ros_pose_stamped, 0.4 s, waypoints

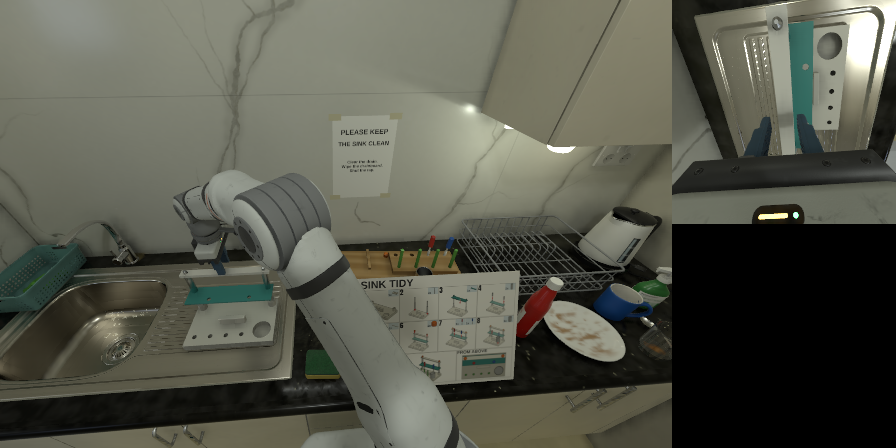R 551 426 1094, 11 1 -99, -99 1 -11, 33. Base. Camera 11 144 1634, 79 -6 -61, -8 -100 0
pose: {position: {x: 0.5506, y: 0.4260, z: 1.0939}, orientation: {x: -0.703, y: 0.709, z: -0.036, w: 0.045}}
gripper: {position: 0.0330}
base: {forward: 0.0000, left: 0.0000, turn_left: 0.000}

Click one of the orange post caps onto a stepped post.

pose: {position: {x: 0.5793, y: 0.3479, z: 1.1104}, orientation: {x: -0.689, y: 0.723, z: -0.028, w: 0.037}}
base: {forward: 0.0001, left: 0.0000, turn_left: 0.000}
